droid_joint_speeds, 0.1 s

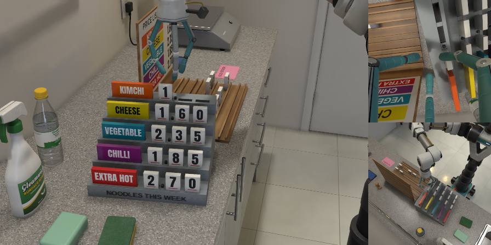R joints 111 46 -95 109 106 -95 10, 553 -191 225, 1 0 -100, 60 80 0, 41, tips 0 -27 200, 23 13 200, -23 13 199. Torso joints 404. Base. Camera 227 921 728, 22 -84 -49, -97 -26 0

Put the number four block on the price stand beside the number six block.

[-0.09, 0.37, 0.05, 0.22, -0.12, -0.03, -0.82, 0.77, 0.000, 0.000, 0.000, 0.000, 0.000, 0.000, 0.000, 0.000, 0.000, 0.000, 0.000, 0.000, 0.00]
